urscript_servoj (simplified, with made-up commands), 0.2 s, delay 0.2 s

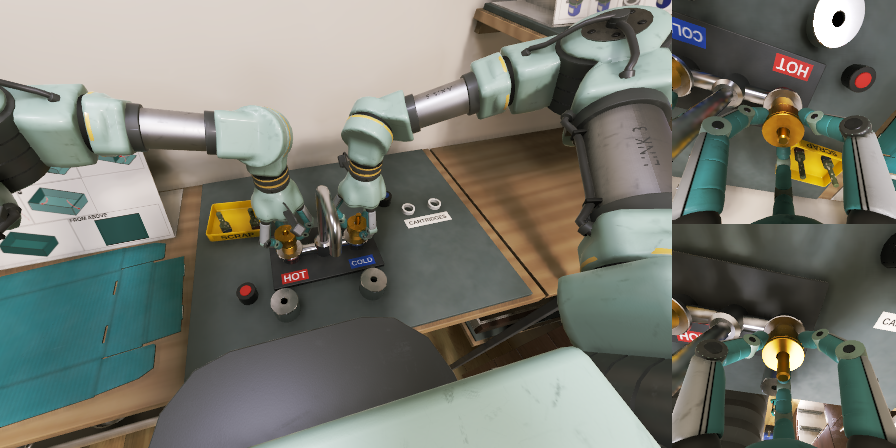R joints 108 34 -121 112 -103 77 -21, 455 -162 980, -2 3 -100, -34 -94 -2, 38, tips 0 -27 146, 23 13 146, -24 13 145. L joints 102 12 -107 101 125 -88 68, 453 1 995, 0 0 -100, -73 68 0, 38, tips 0 26 145, 23 -14 146, -24 -15 146. Torso joints 417. Base. Head -14 51. Camera 101 -20 1446, 61 -16 -78, -25 -97 0
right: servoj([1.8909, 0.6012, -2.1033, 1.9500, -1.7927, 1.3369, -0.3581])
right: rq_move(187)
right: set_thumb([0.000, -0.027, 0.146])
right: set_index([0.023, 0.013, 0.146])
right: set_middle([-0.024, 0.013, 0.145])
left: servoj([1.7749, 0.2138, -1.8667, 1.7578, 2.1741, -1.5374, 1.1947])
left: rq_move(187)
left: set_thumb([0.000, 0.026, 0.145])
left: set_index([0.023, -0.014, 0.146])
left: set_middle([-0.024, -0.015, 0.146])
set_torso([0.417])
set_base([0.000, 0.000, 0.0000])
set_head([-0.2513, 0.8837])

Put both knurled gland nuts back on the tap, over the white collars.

right: servoj([1.8891, 0.6017, -2.1034, 1.9486, -1.7917, 1.3361, -0.3595])
right: rq_move(213)
right: set_thumb([0.000, 0.000, 0.133])
right: set_index([-0.009, -0.006, 0.125])
right: set_middle([0.008, -0.004, 0.126])
left: servoj([1.7548, 0.2104, -1.8735, 1.7538, 2.1492, -1.5261, 1.1947])
left: rq_move(214)
left: set_thumb([0.000, 0.003, 0.134])
left: set_index([-0.010, 0.004, 0.126])
left: set_middle([0.009, 0.003, 0.125])
set_head([-0.2492, 0.8834])
